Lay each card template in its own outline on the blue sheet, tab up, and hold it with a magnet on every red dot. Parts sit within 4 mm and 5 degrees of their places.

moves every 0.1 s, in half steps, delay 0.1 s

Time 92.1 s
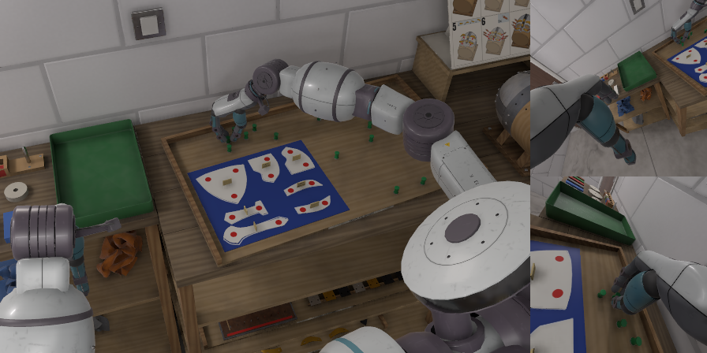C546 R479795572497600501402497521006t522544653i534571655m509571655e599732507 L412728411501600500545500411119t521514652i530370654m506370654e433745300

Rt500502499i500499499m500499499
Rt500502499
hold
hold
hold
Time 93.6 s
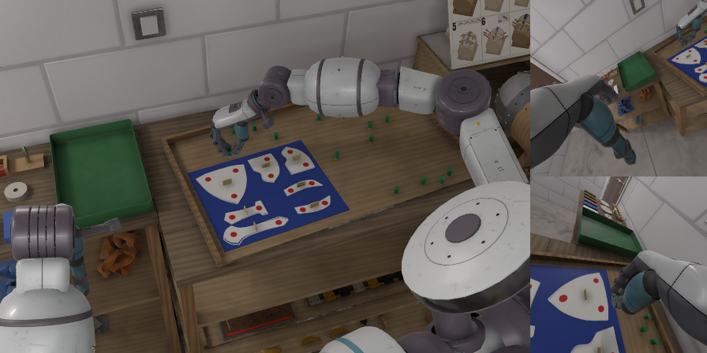C546 R481782542497600502402497521005t522545653i534570654m509570654e615709507 L412728411501600500545500411119t521514652i530370654m506370654e433745300

R510500384
R510500384e518464489
R510500384e520486497
R510502387e511492498
R509504386e506496499
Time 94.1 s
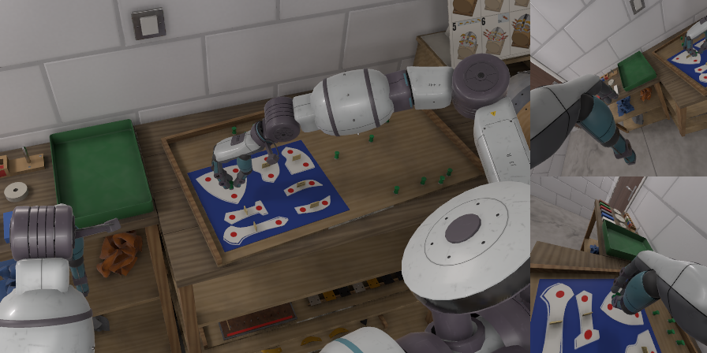C546 R483782512497600502402497521005t522545653i534570654m509570654e620696503 L412728411501600500545500411119t521514652i530370654m506370654e433745300

R507510388e499504502
R505532404
R504554428
R503560460
R501550486e488520506
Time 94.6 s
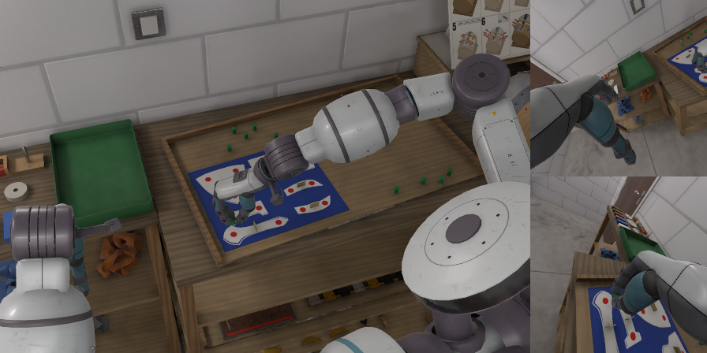C546 R485788486497600501402497521005t522545653i534570654m509570654e618697503 L413728411501600500545500411119t521514652i530370654m506370654e433745300

R501528498
hold
Rt501502500
hold
hold
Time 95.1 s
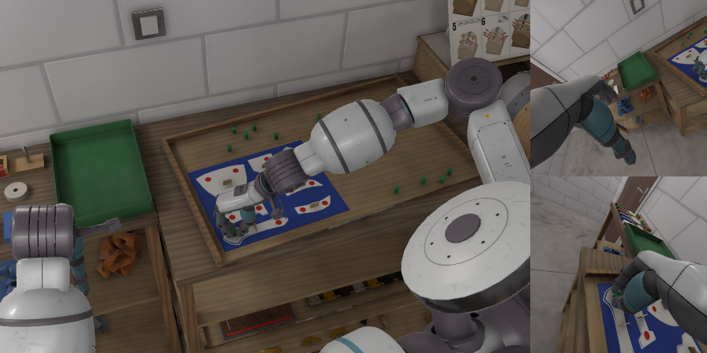C546 R485795484497600501402497521004t522545653i534570654m509569654e616700504 L413728411501600500545500411119t521514652i530370654m506370654e433745300

R500500500500496500500
R501500498500494500500
R500500497500492500500
R501500496500492500500
hold
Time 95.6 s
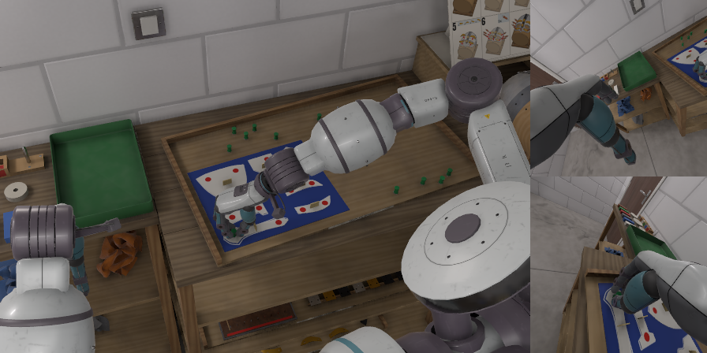C546 R485795483497600501402497517004t522545654i534570654m509569654e617700504 L413728411501600500545500411119t521514652i530370654m506370654e433745300

hold
hold
hold
hold
Rt500505498i499497499
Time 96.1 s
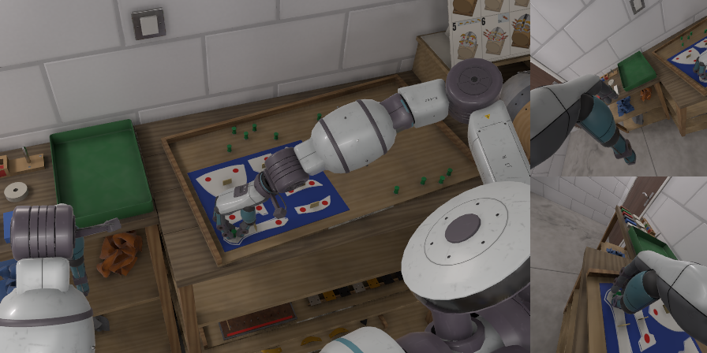C546 R485795483497600501401497515004t522545654i534570654m509569654e617700504 L412728411501600500545500411119t521514652i530370654m506370654e433745300

Rt500507497i499496499m500498499
hold
Rt500506498m500496498
hold
Rm500497499
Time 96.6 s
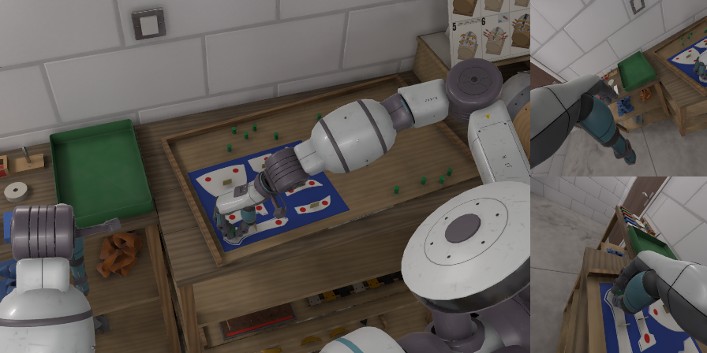C546 R485795483497600501401497515001t522548652i534568654m509569654e617700504 L412728411501600500545500411119t521514652i530370654m506370654e433745300

hold
hold
hold
R500498500
R500496500
R500494500
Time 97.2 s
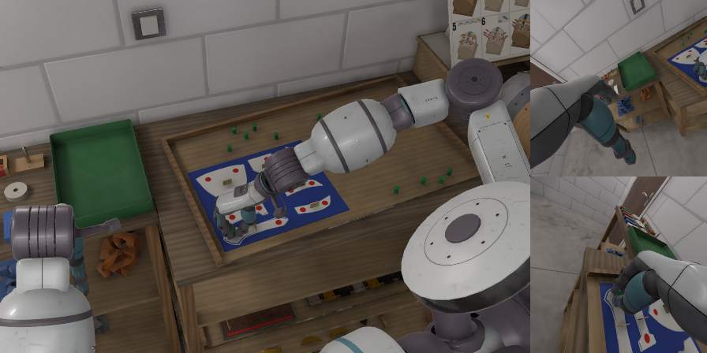C546 R485795483497600501401497515001t522548652i534568654m509569654e617700504 L412728411501600500545500411119t521514652i530370654m506370654e433745300

R500488500
R500484500
R500486500
hold
hold
